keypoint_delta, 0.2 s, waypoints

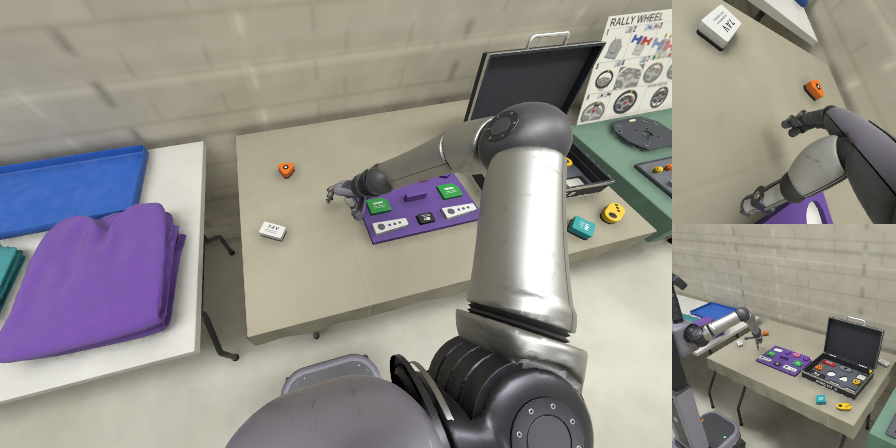R 18 606 447, 0 100 0, -78 0 63, 81, tips 12 -8 104, 20 87 105, 5 87 105, -9 34 56. Base. Head -14 57. Camera 662, 0 84 54, 100 0 0

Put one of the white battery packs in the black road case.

R419500477508500512491500487t500500500i500500500m500500500r500500500 B500500500
